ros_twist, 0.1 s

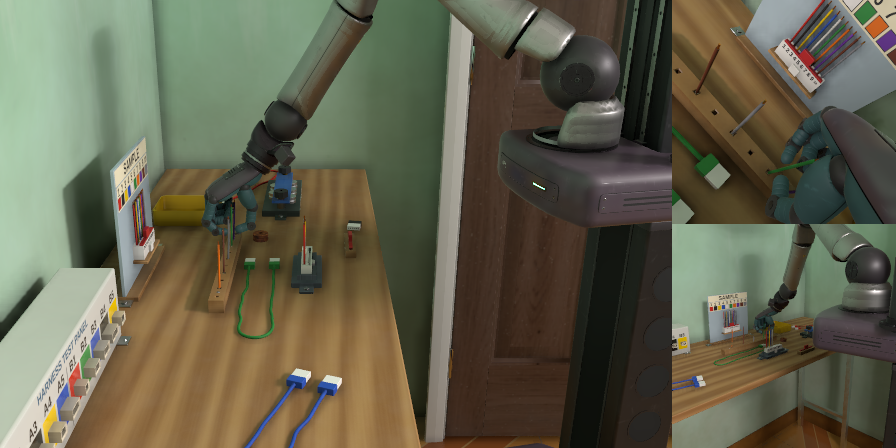R 579 -260 39, 0 0 -100, 100 9 0, 6, tips 17 29 107, 19 57 108, 6 43 74, -10 40 66, -21 40 59. Base. Camera 689 1033 548, -22 -91 -35, -97 23 1

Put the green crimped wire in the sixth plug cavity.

twist: {linear: {x: 0.000, y: 0.000, z: 0.000}, angular: {x: 0.00, y: 0.00, z: 0.00}}
gripper: {position: 0.005}
thumb: {thumb_x: 0.000, thumb_y: 0.000, thumb_z: 0.000}
index: {index_x: -0.001, index_y: -0.014, index_z: 0.001}
middle: {middle_x: 0.000, middle_y: 0.000, middle_z: 0.000}
ring: {ring_x: 0.000, ring_y: 0.000, ring_z: 0.000}
little: {little_x: 0.000, little_y: 0.000, little_z: 0.000}
cmd_vel: {linear: {x: 0.000, y: 0.000}, angular: {z: 0.00}}
